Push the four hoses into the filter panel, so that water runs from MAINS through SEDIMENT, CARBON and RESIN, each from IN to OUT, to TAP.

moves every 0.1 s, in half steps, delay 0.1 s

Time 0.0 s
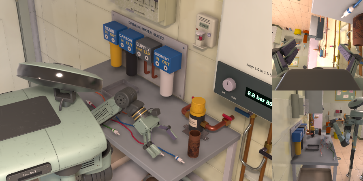C533 R532764566564558449557508582120e432793609

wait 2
R500498494497502500500
R500494487494504500500
R499488477490506501500e503494503
R500484469486508499500e500490503
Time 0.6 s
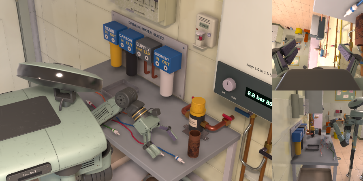C533 R532763564563557447559511580120e432793609

R498480460482512500500e501492504
R496474451476514499500e507494505
R494466447473514499500e507494505
R493460443470516502500e509492508
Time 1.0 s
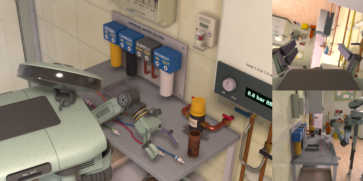C533 R532758555558548434565522573120e433791611

R490452438464518504500e512490508
R488446439460518505500e509492508
R486436441454518508500e509492508
R486428444448518510500e514490507
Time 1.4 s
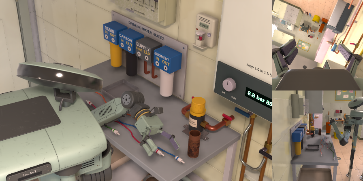C533 R530748542547530417572541556120e435788612

R487422451446518514500e515490508
R492416460442518518500e516488510
R498410470438516523500e516486510
R506410482438514529500e516488510
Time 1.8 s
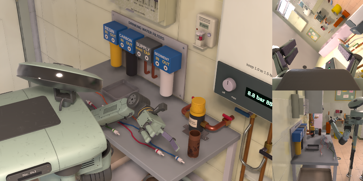C533 R527731532534500406570566526120e438785614

R516412494438512535500e516486510
R531416505434510540500e519486510
R547426515434506548500e522486508
R562440524436506554500e519486510
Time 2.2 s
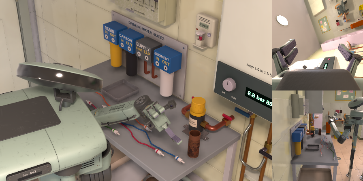C533 R532713532531467411550586486120e441780617

R574458529437504559500e522484508
R584474531439504564500e523490509
R582488525444506563500e531494508
R575496518444510563500e542508506
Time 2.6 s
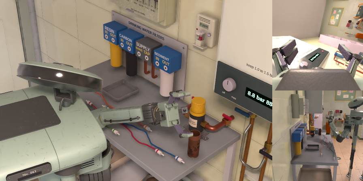C533 R547705537547449428510584447120e446777619

R562500505447516561500e551520504
R548502491450522558500e561536501
R535506476454528554500
R525516461460534555500e569546494
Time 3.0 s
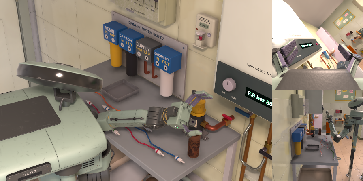C533 R560705537561449440469555422120e456779620

R516528447467538557500e566544491
R506542432476542562500e566538488
R504504505500500503500
hold
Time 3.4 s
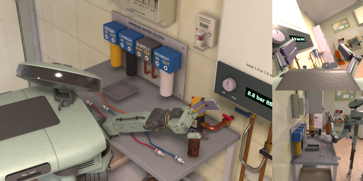C533 R562707532563453438450536421120e465785619

R500500503500500500500
hold
hold
R506510479505502509500
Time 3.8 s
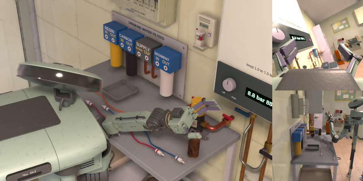C533 R562707533563453438449535421120e464783619

R509520458510506518500
R510530444515508527500
R501502502500500500500
hold
hold
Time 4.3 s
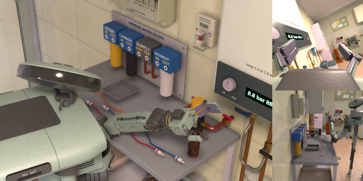C533 R563708530564457437447535423120e466784619

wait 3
R504504499501500504500
R510512497503500510500
R518522490510498518500e502476506
R523534483514498525500e512476505
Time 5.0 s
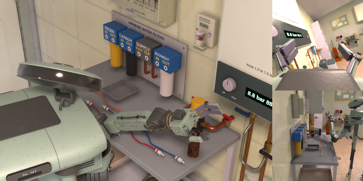C533 R564710529566461436446534423120e466782620

R524546479518496534500e514462507
R524558479522496542500e512448508
R520570480526494549500e512436508
R513578484530492551500e514432507
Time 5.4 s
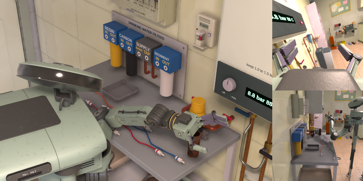C533 R569720525574489434439530426120e469774621

R502586487534490555500e517422504
R488588495538490557500
R473588505541488557500e520418496
R458582515544488555500e525428492
